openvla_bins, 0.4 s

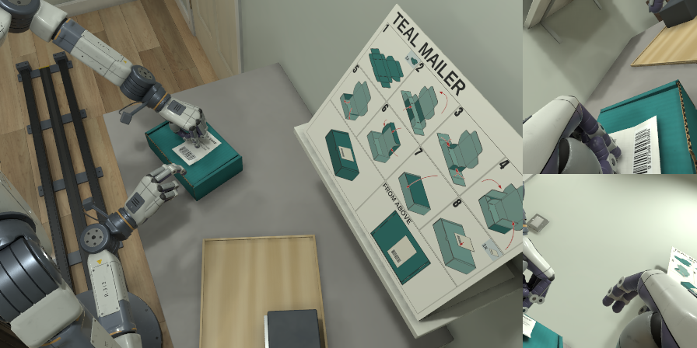R -208 18 1126, 66 -24 71, 34 -75 -57, 53, tips 15 13 124, 24 81 126, 6 81 126, -10 41 66, -21 39 59. L -177 -83 1275, 30 64 71, -86 -15 50, 0, tips 21 -44 80, 17 -47 124, 6 -43 74, -10 -40 66, -22 -39 60. Base. Camera 1096, 0 -55 -83

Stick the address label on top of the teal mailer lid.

135 134 120 128 128 128 165 128 128 128 128 128 128 128 128 128 128 128 128 128 128 128 128 128 128 128 128 128 0 128 128 128 128 127 128 128 128 128 128 128 128 128 128 128 128 128 128
